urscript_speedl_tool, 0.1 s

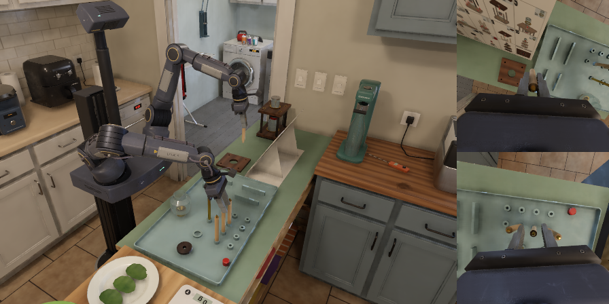R 3 803 934, 36 93 -9, -25 0 -97, 36. L 89 654 1350, 19 98 -5, -25 -1 -97, 15. Base. Camera 1817, 1 51 86, 100 -2 0

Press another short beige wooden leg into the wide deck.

speedl(in_tool([-0.047, -0.002, 0.120, 0.00, 0.00, 0.00]), a=5) # right
rq_move(172) # right
speedl(in_tool([0.000, 0.000, 0.000, 0.00, 0.00, 0.00]), a=5) # left
rq_move(255) # left
set_base([0.000, 0.000, 0.00])
